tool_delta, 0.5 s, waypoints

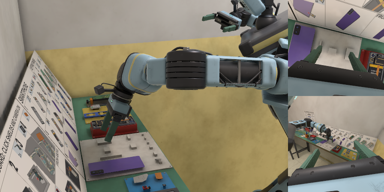R 308 140 1524, -75 7 -65, -63 -37 69, 110. L -143 437 1044, -43 90 -11, -25 0 97, 87. Base. Camera 501, -1 29 96, 100 4 0

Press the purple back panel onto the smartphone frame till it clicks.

R500500500500500500500 L494377506500499500522 B500500500
